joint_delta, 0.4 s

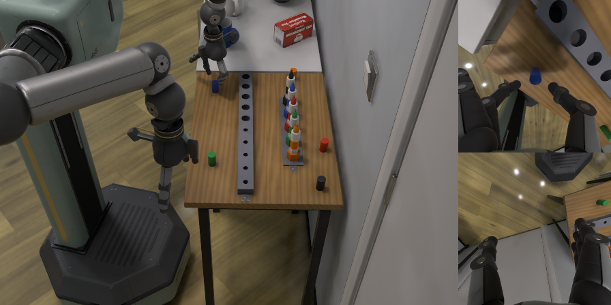R joints 139 57 -128 127 -79 23 64, 418 -300 261, 0 0 -100, 0 100 0, 126, tips 0 -75 145, 23 74 147, 0 74 147, -23 74 147. L joints 106 69 -128 137 -70 -12 -66, 329 313 66, -1 0 -100, 78 -63 -1, 46, tips 0 33 145, 23 -103 129, 0 -31 146, -23 -102 130. Torso joints 692. Base. Camera 734 -1008 1156, -18 66 -73, 97 25 -1

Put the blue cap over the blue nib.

R498501499501502497501500 L420498539470515466475476t500486500i500500500m500513500r500500500 T502 B500500500
